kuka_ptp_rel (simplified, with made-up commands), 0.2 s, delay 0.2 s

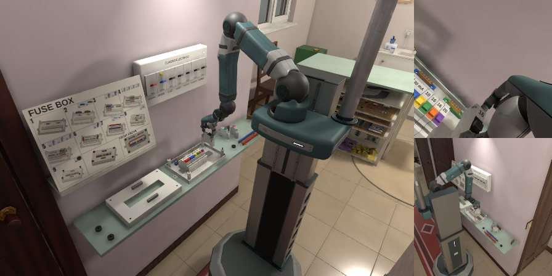R joints 99 56 129 -44 -9, -9 -421 170, -9 -2 -100, -2 -100 3, 25, tips 15 18 124, 15 72 125, 6 44 63. Torso joints 888. Base. Camera 893 347 936, -63 -54 -56, -66 75 3

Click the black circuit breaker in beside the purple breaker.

PTP_REL {A1 -0.34, A2 4.84, A3 -4.45, A4 0.06, A5 0.61}
GRIP(9.4)
